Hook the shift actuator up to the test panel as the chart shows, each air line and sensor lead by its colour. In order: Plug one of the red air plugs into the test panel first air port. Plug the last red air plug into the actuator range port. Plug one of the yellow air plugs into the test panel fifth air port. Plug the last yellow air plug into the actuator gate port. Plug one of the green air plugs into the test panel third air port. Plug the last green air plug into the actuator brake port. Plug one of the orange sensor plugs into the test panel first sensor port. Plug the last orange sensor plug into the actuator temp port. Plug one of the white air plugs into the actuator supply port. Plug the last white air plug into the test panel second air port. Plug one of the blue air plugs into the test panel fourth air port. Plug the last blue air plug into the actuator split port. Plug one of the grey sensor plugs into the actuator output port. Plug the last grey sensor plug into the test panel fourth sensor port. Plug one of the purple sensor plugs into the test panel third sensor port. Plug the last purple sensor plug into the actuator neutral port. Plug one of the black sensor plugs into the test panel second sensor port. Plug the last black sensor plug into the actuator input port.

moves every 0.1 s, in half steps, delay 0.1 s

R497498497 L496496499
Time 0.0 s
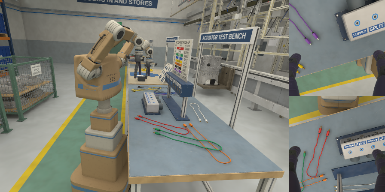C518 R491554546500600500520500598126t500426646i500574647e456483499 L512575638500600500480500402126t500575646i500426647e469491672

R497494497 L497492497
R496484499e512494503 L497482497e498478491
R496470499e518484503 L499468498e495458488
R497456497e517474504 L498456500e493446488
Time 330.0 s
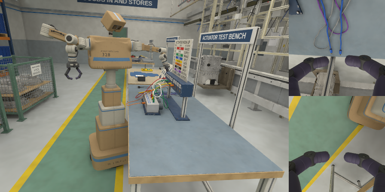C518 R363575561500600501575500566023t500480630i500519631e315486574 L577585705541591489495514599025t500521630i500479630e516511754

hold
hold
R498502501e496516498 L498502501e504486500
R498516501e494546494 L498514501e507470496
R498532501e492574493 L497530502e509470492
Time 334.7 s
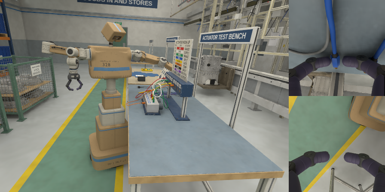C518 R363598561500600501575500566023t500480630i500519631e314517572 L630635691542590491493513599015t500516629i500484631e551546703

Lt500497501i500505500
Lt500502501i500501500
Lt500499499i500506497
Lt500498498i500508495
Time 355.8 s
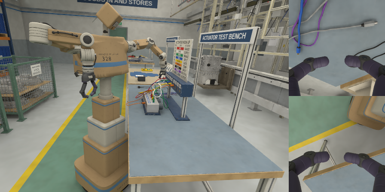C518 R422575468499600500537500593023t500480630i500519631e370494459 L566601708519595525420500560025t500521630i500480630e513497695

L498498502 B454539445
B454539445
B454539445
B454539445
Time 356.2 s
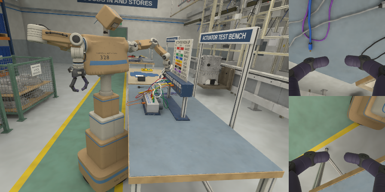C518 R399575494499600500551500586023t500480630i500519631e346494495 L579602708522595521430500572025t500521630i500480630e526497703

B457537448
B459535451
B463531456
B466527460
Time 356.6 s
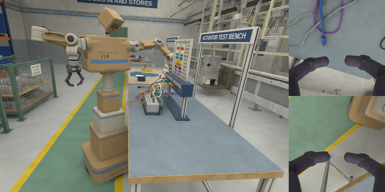C518 R382575522499600500563500577023t500480630i500519631e330494528 L592602706525595517442500581025t500521630i500480630e538498709

B472523467
B479518475
B485512482
B491507490
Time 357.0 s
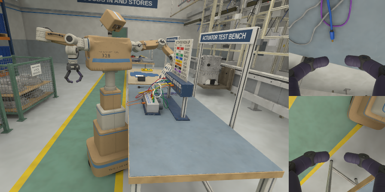C518 R373575540500600500570500571023t500480630i500519631e323494548 L600602704527595515450500586025t500521630i500480630e545497711

hold
hold
hold
hold
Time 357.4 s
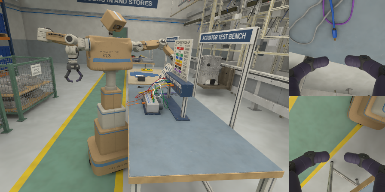C518 R372575542499600501571500570023t500480630i500519631e322494550 L601602703527595515451500587025t500521630i500480630e546497712

hold
hold
hold
hold
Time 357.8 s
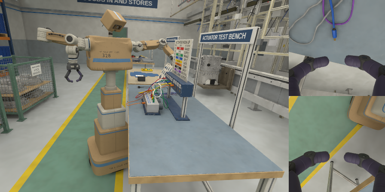C518 R372575542499600501571500571023t500480630i500519631e322494550 L601602704527595515451500587025t500521630i500480630e545497712

L505524502
L513554505
L516572505
L518576505
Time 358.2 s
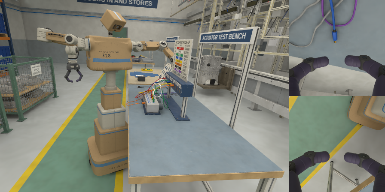C518 R372575542499600501571500570023t500480630i500519631e322494550 L603612704526595515451500587025t500521630i500480630e547507709

L516568505
L513554505
L506528504
hold
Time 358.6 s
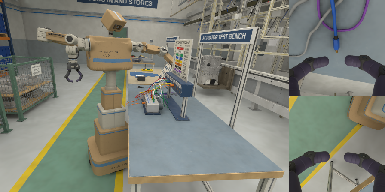C518 R372575542499600501571500570023t500480630i500519631e322494550 L606623705526595515451500587025t500521630i500480630e548518706

hold
hold
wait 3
L496496500
hold
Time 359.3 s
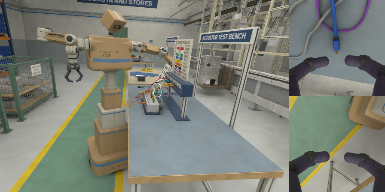C518 R372575542499600501571500570023t500480630i500519631e322494550 L606624705527595515451500587025t500521630i500480630e548519706

hold
hold
L498518501502500499500t500499499i500502499
L498538501t500496498i500506498
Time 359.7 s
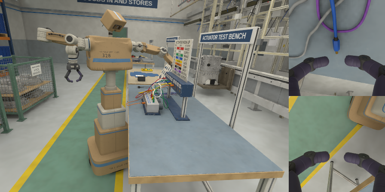C518 R372575542499600501571500570023t500480630i500519631e322494550 L606624705527595515451500587025t500521630i500480630e548519706

L497542499t500498499i500502499
L497538499t500496499i500506498
L498530501t500500501i500501501
L498522501t500498500i500505499
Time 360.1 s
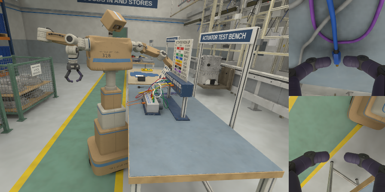C518 R372575542499600501571500570023t500480630i500519631e322494550 L606634705527595516451500587016t500517629i500485629e547529701

L497512499t500501501i500497502
Lt500501501
Lt500502502
Li500496502
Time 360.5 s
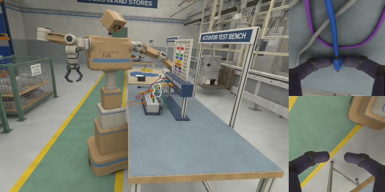C518 R372575542499600501571500570023t500480630i500519631e322494550 L606636705527595516450500587016t500517629i500484629e547531700

Lt500497502i500503502
L496500502t500496501
Li500504501
Lt500501500i500500501
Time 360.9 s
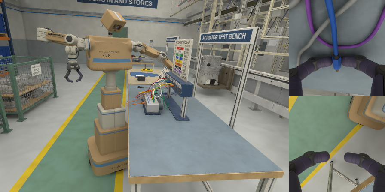C518 R372575542499600501571500570023t500480630i500519631e322494550 L606635705527595516451500587012t500514630i500486630e547531700

Lt500498498i500506497
Lt500494497i500511494
Lt500491495i500514492
Lt500492496
